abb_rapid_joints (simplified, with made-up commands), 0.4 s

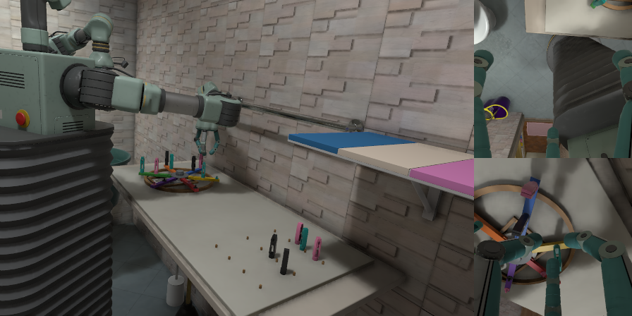R joints 80 48 -75 94 -141 126 -75, 519 -311 966, -3 -4 -100, -27 -96 4, 32, tips 0 -23 146, 21 12 146, -21 12 146. L joints 107 20 -68 121 -110 132 -31, 326 54 1166, 0 0 -100, 0 -100 0, 142, tips 0 82 147, 71 -41 147, -71 -41 147. Torso joints 383. Base. Camera -641 -867 1279, 91 33 -25, 36 -93 10
T_ROB_R: MoveAbsJ [80.1,48.5,-74.8,93.5,-140.7,125.6,-74.9], v10, fine, tool0;
T_ROB_R: g_MoveTo 31.8;
T_ROB_R: Set_thumb [0.0,-23.4,146.4];
T_ROB_R: Set_index [20.5,11.9,146.5];
T_ROB_R: Set_middle [-21.2,12.3,146.1];
T_ROB_L: MoveAbsJ [107.0,20.1,-68.1,120.6,-109.6,131.7,-30.9], v10, fine, tool0;
T_ROB_L: g_MoveTo 142.1;
T_ROB_L: Set_thumb [0.0,82.0,146.6];
T_ROB_L: Set_index [71.1,-41.0,146.5];
T_ROB_L: Set_middle [-71.1,-41.1,146.5];
Set_torso [383.1];
Set_base [0.0,0.0,0.0];

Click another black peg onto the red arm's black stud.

T_ROB_R: MoveAbsJ [74.4,65.9,-70.8,108.0,-139.4,126.8,-62.7], v300, fine, tool0;
T_ROB_R: g_MoveTo 32.3;
T_ROB_R: Set_thumb [0.0,-23.5,146.4];
T_ROB_R: Set_index [20.3,12.0,146.5];
T_ROB_R: Set_middle [-21.2,12.5,146.1];
T_ROB_L: MoveAbsJ [107.0,20.2,-68.1,120.5,-109.6,131.7,-31.0], v10, fine, tool0;
Set_base [-0.1,0.0,0.0];
